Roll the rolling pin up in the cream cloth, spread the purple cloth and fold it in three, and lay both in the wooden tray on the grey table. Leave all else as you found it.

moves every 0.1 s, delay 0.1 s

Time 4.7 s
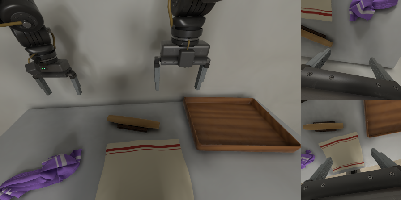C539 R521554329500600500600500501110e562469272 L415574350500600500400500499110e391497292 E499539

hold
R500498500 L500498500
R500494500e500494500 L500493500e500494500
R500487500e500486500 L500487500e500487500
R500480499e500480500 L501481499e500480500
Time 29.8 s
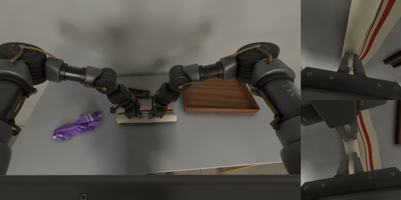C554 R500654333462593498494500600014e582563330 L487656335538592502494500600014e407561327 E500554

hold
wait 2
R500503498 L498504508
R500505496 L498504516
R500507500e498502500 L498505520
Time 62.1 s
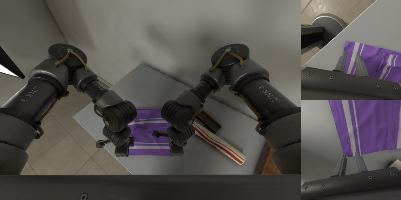C554 R527659289500600500499500600026e562565331 L472659288500600501499499600026e436566331 E500554

hold
L501500501
hold
R500501500 L500501500
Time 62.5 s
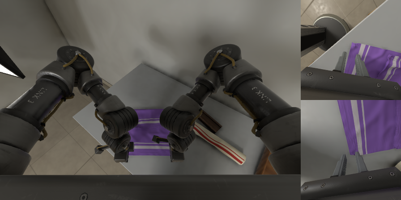C554 R527659285500600500499500600026e559565331 L473659285500600500499500600026e440566330 E500554

R497509502500502500500 L497509503500502501500
R494518504500504500500 L494518505500504501500
R495521504 L495521505500503500500
R497519502 L497519504500502499500
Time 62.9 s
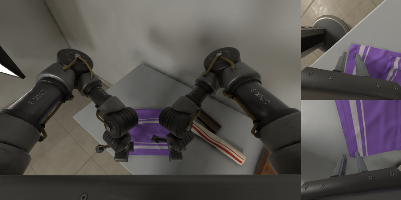C554 R525664287500600500502500600026e561571330 L471664287499600500502500600026e435572330 E500554

R499514500500501500500 L499514501
R500509499 L500510499
R500505500
hold
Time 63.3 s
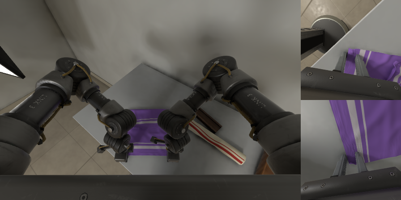C554 R525669287500600500503500600026e562575329 L471669287500600500504500600026e433576329 E500554

R500502500
hold
R500502500500500500490 L500502500500500500474
R500502500500500500490
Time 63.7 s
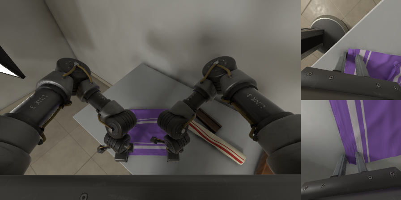C554 R525669287500600500503500600026e561575329 L471669287500600501503499600026e433576329 E500554

R500502500500500500490
R500502499499500500492 L500502500499500500500
R500502499499500500494 L500502499
hold
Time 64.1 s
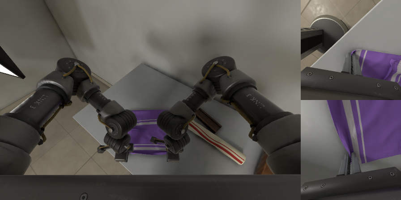C554 R525669287500600501503499600006e561575329 L471669288500600501504499600002e433576329 E500554

hold
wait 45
R499488506500499500500 L501487506499499500500
R499473513 L502473513
R499465523500499500495 L502465523500499500500
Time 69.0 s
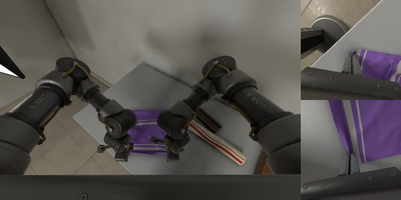C554 R525667288500600500503500600003e561573330 L471667288500600500503500600002e433574329 E500554

R500465529 L501465529
R500467535e522459504 L501467536500499500500
R500471540499500500500e523461501 L501471541
R500479545e524473499 L501480545499500500500
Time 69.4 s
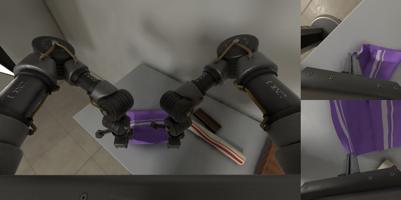C554 R525653300500600501502499600002e567556332 L472653300500600500502500600002e427557331 E500554

R500489548498500500500e522486498 L501489548498500500500
R501499548496500500500e516496498 L501499549497500500500
R501508547495500500500e511503500 L501507548496500500500
R501517545494500501500 L500517545494500500500
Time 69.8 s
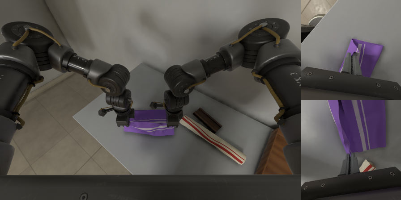C554 R525647319500600497502503600002e576548331 L472647320500600497502503600002e419550330 E500554

R501524540494500501500 L500524540493500500500
R501527535494500500500 L500527535494500500500
R501528530494500500500 L499528531494500500500e519518502
R501529525494500500500 L499529525494500500500e523519502
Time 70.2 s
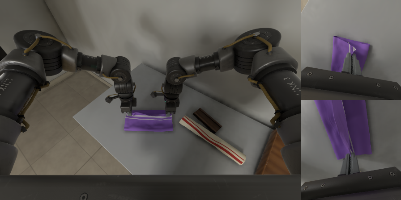C554 R525656336500599487502513599002e575555331 L472656337500599487502513599002e422556331 E500554

R501527520495500500500 L499527520495500500500
R501517511497500500500 L500517511497500500500
R501506503
hold
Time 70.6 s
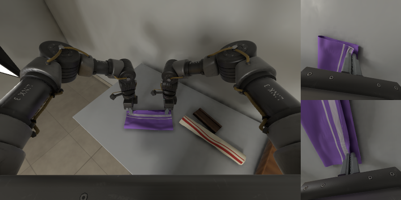C554 R525666345499598479502521598002e568563331 L472666345500598479502521598002e430563331 E500554

hold
L500500500
hold
R500501501
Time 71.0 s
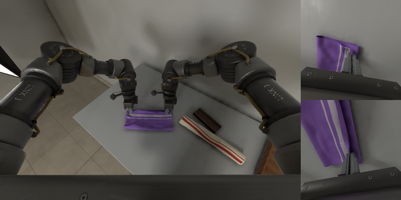C554 R526666345499598480502520598002e569563332 L472666346500598479502521598002e430563331 E500554

hold
hold
hold
R500500504500500500518 L500500504501500500518
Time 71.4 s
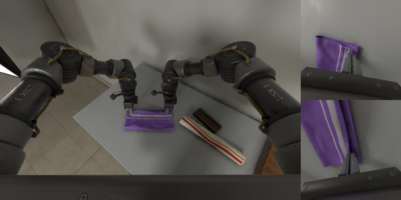C554 R526666345499598480502520598002e568563331 L472666346500598479502521598002e430563331 E500554

R500500509501500500500 L500500509502500500500
R500498515503500500500 L500497514503500500500
R500493517505500500500 L500493517504500500500
R500485518505500500500 L500485518504500500500
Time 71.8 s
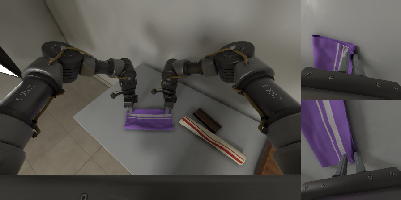C554 R526666348499598481502519598020e567563331 L472666349500598482502518598020e431563331 E500554

R503478512504500500500e503480503 L500480514503501500520
R516475495505500500500 L500484505502508499500
R530475478507500500500 L499492496502515497500
R538478469507503500500 L499496491502518497500
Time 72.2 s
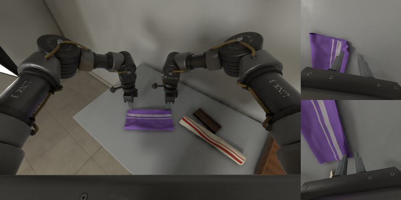C554 R530657351500599490502510599020e578553331 L472660354500599486510513599040e431557331 E500554

R538481467506506499540 L500496491502519497500
R537485467505509499540 L499496492502520497500
R538488467503512499540e544489486 L498497492502520497500e494490500
R537493467501514500540e542493484 L498497491502519497500e494489500
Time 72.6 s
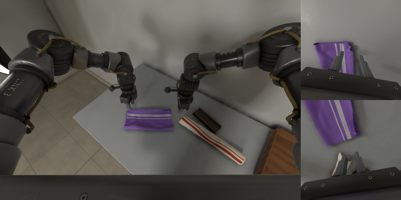C554 R544650339500600498509502600028e594549328 L471658351501599489534510594040e427555331 E500554

R538495467501516500533e541495482 L499496491502519497500
R538498467500519500500 L499496491502519497500
R537498468499519500500 L499496492502519497500
R537499468499519500500 L498497492502519497500
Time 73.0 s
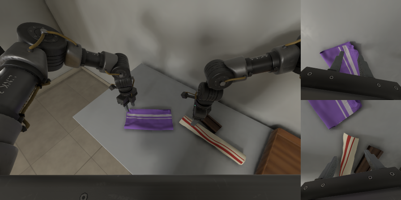C554 R560648325500600501533499595076e611546320 L471656347502600492559505581040e425550331 E500554

R538498468500520500500 L498497491502519498500
R537498468500520499500 L499497491503519498500
R536499469500518499500 L499496491503519498500
R522499480499511500500 L498496492502519498500
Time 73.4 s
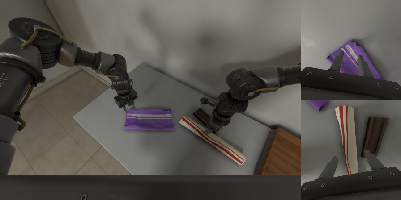C554 R577647310500600500561500579076e632548305 L470655343504600495581500558040e421547331 E500554

R508500493 L498497492502519498500
R500500500 L498497492503519498500e492501498
Re498497502 L497497492503520498500
L498497492503520499500e493500499
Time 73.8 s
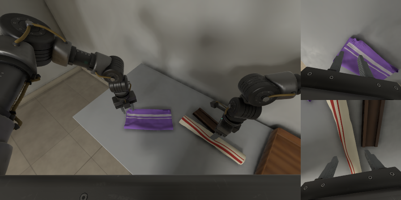C554 R581646307500600500566500575076e634548303 L470653340505600497593496537040e419545330 E500554

L499496491503519499500e491503499
L499498490502519499500e489507498
L499497493502518499500e494500498
L499498495502511499500
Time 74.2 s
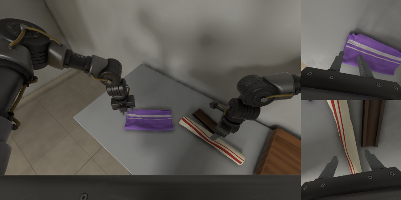C554 R581647307500600500566500575076e634547303 L469652337507600499600493505040e415546330 E500554

L500497498501504500500
hold
hold
R499513501
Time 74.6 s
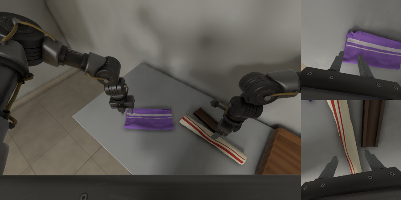C554 R581645307500600500566500575076e634546303 L469650336507600500600493498040e415544329 E500554

R499526501
R499531501
R500529500e500528499
R500526500e501527497
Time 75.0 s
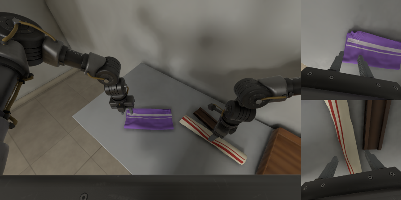C554 R581654307500600499566500575076e633553304 L469650335507600500600493498040e415544329 E500554

R500523499
R500514500 L500500500
R500505500
hold
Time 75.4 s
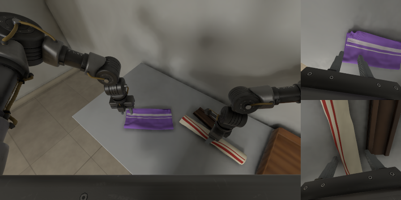C554 R581663307500600499566500575076e633561304 L469650336507600500600493498040e415544329 E500554

hold
hold
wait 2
R499499499
hold
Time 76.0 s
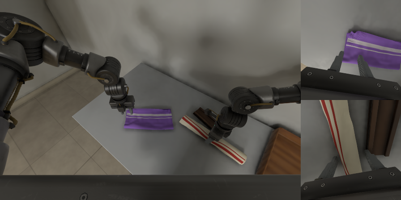C554 R581663307500600500566500575076e633562304 L469650336507600500600493498040e415544329 E500554

hold
hold
R500500500500499500460
R500500500500499500460
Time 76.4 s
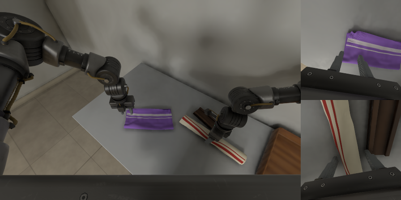C554 R581663307500600500566500575076e633561304 L469650336507600500600493498040e415544329 E500554

R500500500500500500460
R500500500500500500460
R500500500500500500460
R500500500501500500490
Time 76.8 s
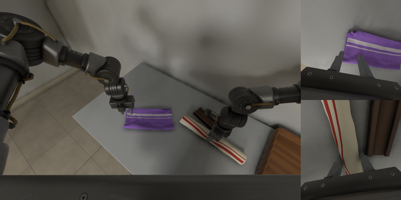C554 R581663307500600500565500576045e633561304 L469650336507600500600493498040e415544329 E500554

R500500500500500500490
R500500500500500500490
hold
hold
hold
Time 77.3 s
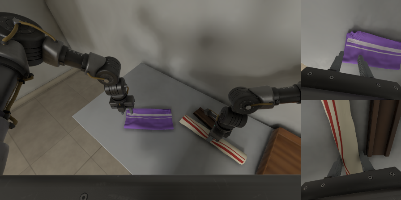C554 R581663307500600500565500576045e633562304 L469650336507600500600493498040e415544329 E500554

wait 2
R504485498
R510470497
R520465494
R530466490500501500500
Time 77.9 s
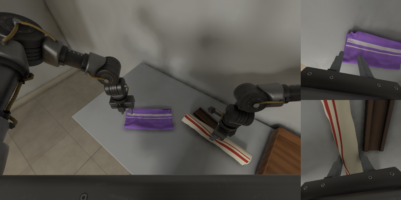C554 R584655306500600500565500576045e635558301 L469650335507600500600493498040e415544329 E500554

R538472486
R543478485
R547485485
R550490484
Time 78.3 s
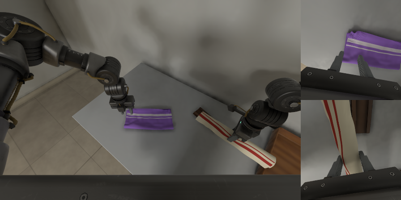C554 R600645301500600500566500575045e649550283 L469650336507600500600493498040e415544329 E500554

R551495482500501499500
R553498482
R554500482500501500500
R554500483500501500500
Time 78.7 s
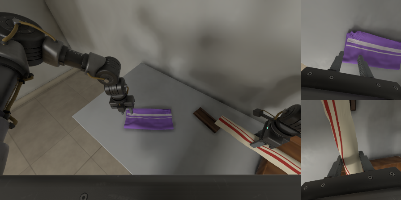C554 R622643294500600500567500575045e659552255 L469650336507600500600493498040e415544329 E500554

R553501482
R553500482500501499500
R553500482e499501464
R554500482e499493472
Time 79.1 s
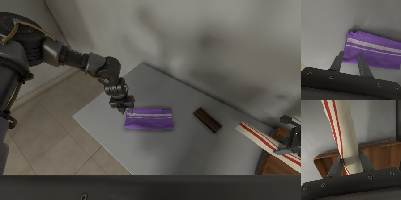C554 R645644286499600500568500574045e660556233 L469650336507600500600493498040e415544329 E500554

R554500483e499491481
R555500483500501499500
R554500483
R553500483
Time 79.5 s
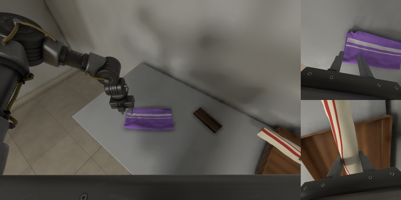C554 R668644278500600500568500573045e660553224 L469650336507600500600493498040e415544329 E500554

R553500483
R553500483500501499500
R553500483
R549500484
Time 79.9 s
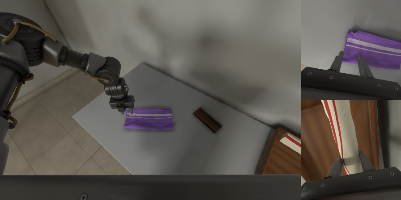C554 R691645271500600500569500572045e660552224 L469650336507600500600493498040e415544329 E500554

R531499491
R511499498
hold
R498498500
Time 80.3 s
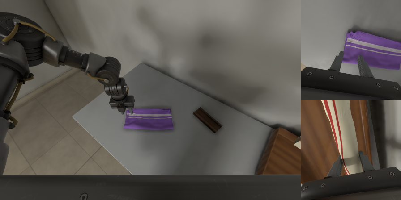C554 R702645268500600500569500572045e660552229 L469650336507600500600493498040e415544329 E500554

hold
hold
hold
hold
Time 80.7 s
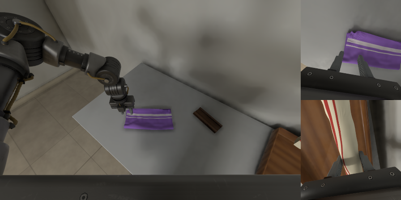C554 R701645268500600500569500572045e660552229 L469650336507600500600493498040e415544329 E500554

hold
R501513501500501500500
R503526502
R503531502
R502528501
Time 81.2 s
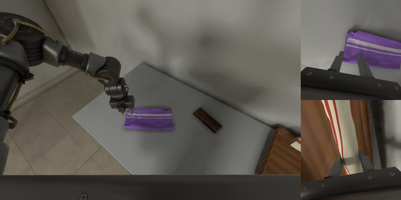C554 R702650268500600500570500572045e661553232 L469650336507600500600493498040e415544329 E500554

R500522500
R499516499500500500517
R499507499
hold
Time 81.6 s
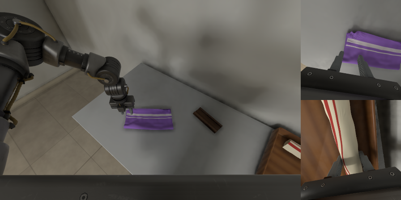C554 R702661268500600500570500572045e660555237 L469650336507600500600493498040e415544329 E500554

hold
R500500500
hold
hold
hold
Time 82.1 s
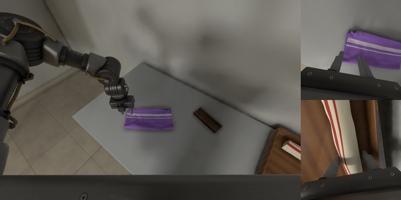C554 R703661268500600500570500572062e661556238 L469650336507600500600493498040e415544329 E500554

R497485501500499500500
R493472503500497500500
R485469505500492500500
R477474508500488500478
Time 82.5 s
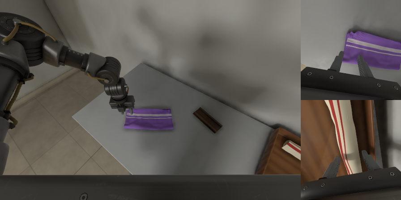C554 R701654269500600500567500574062e660554234 L469650336507600500600493498040e415544329 E500554

R471480510500485500500
R467485513500484500500
R463490515499483500500
R459493516499481501500
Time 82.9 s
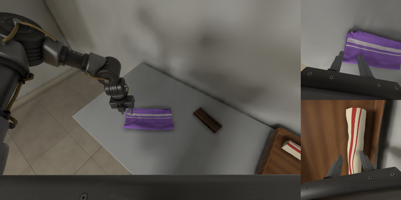C554 R688646274501600500550499587041e660551226 L469650336507600500600493498040e415544329 E500554

R456497517500480501500e500502500
R454499518500481501500e501504504
R452501518500481500500
R453502518500481500500
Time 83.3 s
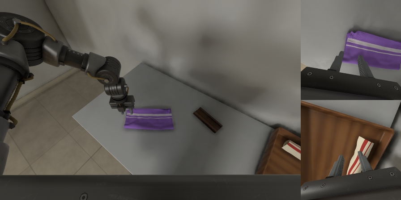C554 R670645281500600500523500597040e660551226 L469650336507600500600493498040e415544329 E500554

R453502518500481501500
R452502519500481501500
R452502518500481501500
R452502518500481501500
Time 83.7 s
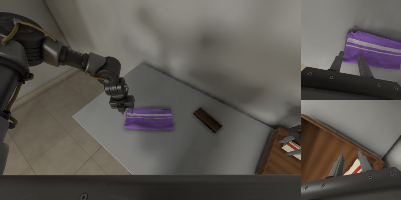C554 R650646289500600500495500600040e661552233 L469650336507600500600493498040e415544329 E500554

R453502518500481500500
R453502518500481500500
R452502518500481501500
R453501518500481501500
